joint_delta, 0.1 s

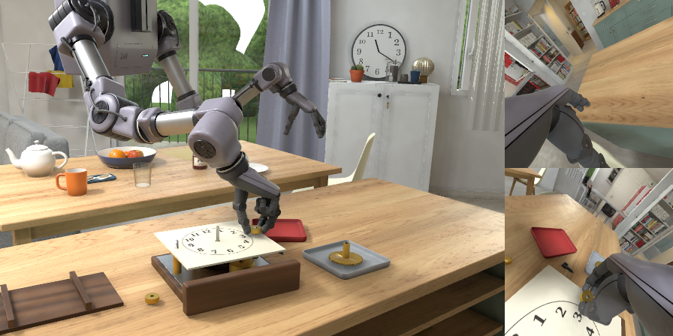R joints 39 28 60 54 -82 -60, 604 -436 943, 0 0 -100, 68 73 0, 17, tips 15 30 124, 22 62 125, 5 62 125, -12 42 56, -28 39 51. L joints 20 2 109 2 -93 1, 550 280 1025, 0 0 -100, -100 0 0, 96, tips 15 12 123, 26 -105 124, 5 -106 125, -16 -106 122, -40 -102 103. Torso joints 537. Base. Camera 889 -1375 1301, -29 93 -23, 95 30 2

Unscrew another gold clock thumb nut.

R522499465508486460485t501521493i499489496m500488495r500499500l500500501 L501500499500500500500 B500500500
